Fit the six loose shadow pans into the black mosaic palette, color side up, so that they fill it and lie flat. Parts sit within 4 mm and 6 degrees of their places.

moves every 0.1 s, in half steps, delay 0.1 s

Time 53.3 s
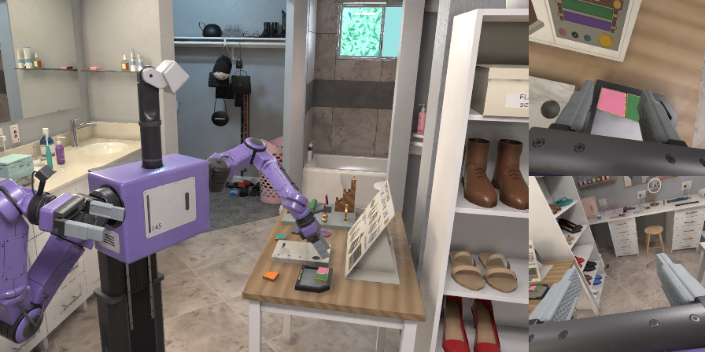C516 R427585467598518492492502400094e357654488 L562675621554584492484501401056e494597693

R500470500e502468513 L500470500e504460498
hold
hold
hold
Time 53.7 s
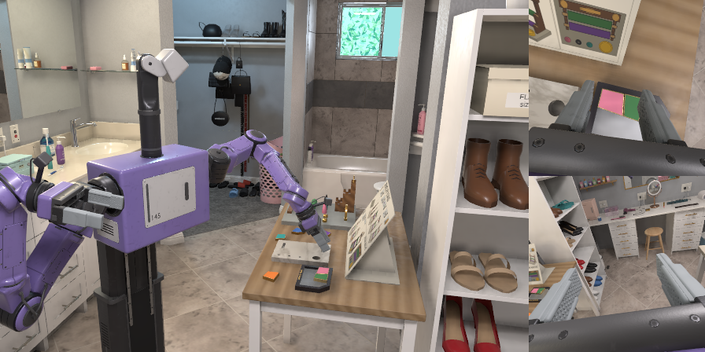C516 R427580467598518492492502400094e357651490 L562670621554584492484501401056e495592693

hold
L492500523499484497506
L481502549499468497500
L473506579499456495500
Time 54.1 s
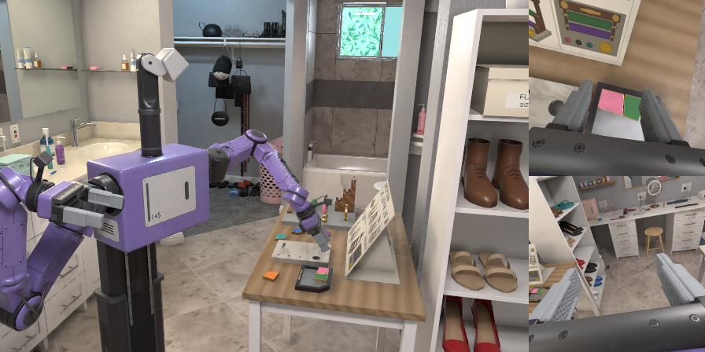C516 R427580467598519492492502400094e357651489 L562670622554584493487501401062e493592693

L471508599499450495500
L472510610500450496500
L477510618500448496500e448474514
L484510620502448497500
